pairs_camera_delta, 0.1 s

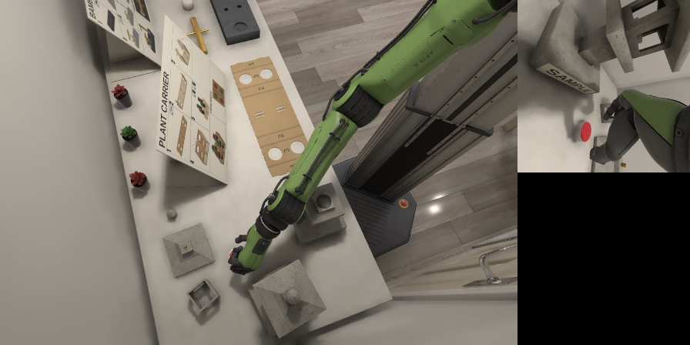R -60 219 853, -61 21 77, -16 91 -37, 37, tips 15 11 125, 15 83 125, 6 43 74, -10 40 67. Base. Camera 931, 3 -38 -93

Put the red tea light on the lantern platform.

position x=+0 y=+3 z=+7 rotation rx=+0.0 ry=-0.2 rz=-0.5 grip=+1 thumb thumb_x=+0 thumb_y=+0 thumb_z=+0 index index_x=+0 index_y=+0 index_z=+0 middle middle_x=+0 middle_y=+0 middle_z=+0 ring ring_x=+0 ring_y=+0 ring_z=+0 | base forward=+0 left=+0 turn_left=+0.0
